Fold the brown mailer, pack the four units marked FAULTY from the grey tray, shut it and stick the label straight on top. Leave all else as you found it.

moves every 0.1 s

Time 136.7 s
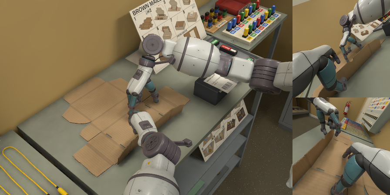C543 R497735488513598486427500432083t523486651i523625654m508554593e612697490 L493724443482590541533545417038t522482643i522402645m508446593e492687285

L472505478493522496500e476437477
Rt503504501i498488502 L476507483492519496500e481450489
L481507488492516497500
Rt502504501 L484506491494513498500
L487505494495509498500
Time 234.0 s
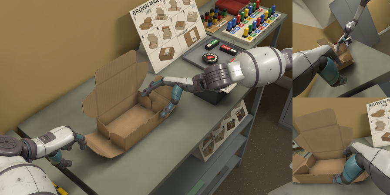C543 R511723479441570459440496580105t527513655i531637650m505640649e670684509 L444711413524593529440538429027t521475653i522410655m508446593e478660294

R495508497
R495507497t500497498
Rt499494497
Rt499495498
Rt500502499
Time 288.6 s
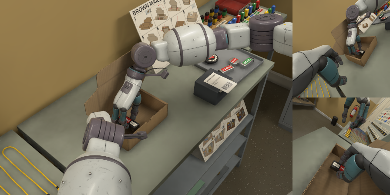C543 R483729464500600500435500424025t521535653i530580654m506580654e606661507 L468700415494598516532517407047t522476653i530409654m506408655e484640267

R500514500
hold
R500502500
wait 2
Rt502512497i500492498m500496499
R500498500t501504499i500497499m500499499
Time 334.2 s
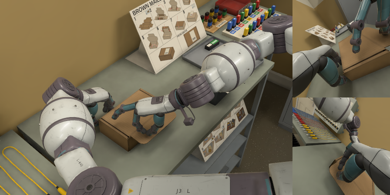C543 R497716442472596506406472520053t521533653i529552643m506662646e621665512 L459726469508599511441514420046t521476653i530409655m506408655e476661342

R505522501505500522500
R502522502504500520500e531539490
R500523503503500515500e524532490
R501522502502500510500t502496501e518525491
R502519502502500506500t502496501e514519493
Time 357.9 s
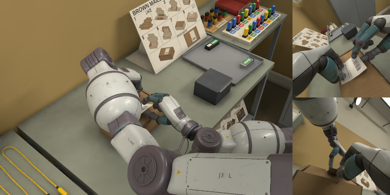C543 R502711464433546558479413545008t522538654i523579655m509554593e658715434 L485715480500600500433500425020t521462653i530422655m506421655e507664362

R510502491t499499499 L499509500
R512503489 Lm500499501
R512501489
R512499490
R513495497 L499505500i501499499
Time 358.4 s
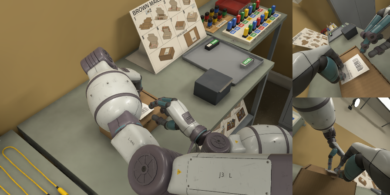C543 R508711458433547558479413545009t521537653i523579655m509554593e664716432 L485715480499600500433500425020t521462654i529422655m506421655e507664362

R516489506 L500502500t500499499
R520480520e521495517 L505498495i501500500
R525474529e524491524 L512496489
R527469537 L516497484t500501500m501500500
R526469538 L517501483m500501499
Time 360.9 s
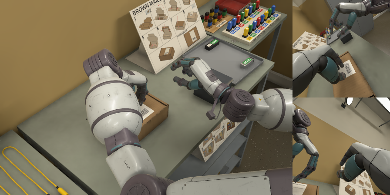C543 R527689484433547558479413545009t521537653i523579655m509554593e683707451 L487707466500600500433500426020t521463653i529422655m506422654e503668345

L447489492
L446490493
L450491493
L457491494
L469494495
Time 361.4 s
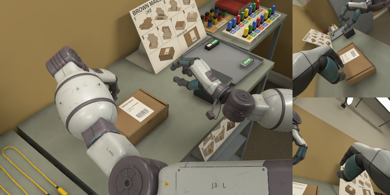C543 R527689484433547558479413545009t521537653i523579655m509554593e683707451 L463702462500600500433500426020t521463653i529422655m506422654e498658350

L478495497
L489498498
hold
hold
hold
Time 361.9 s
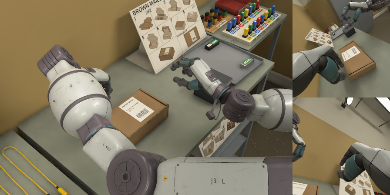C543 R527689484433547558479413545009t521537653i523579655m509554593e683707451 L459701462500600500433500425020t521463653i529422655m506422654e497655352

L500501500
hold
hold
hold
hold
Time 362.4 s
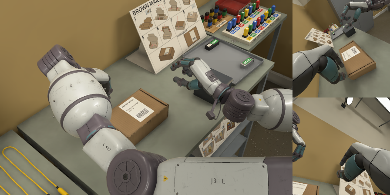C543 R527689484433547558479413545009t521537653i523579655m509554593e683707451 L459701462500600500433499425020t521463653i529422655m506422654e497655352

done
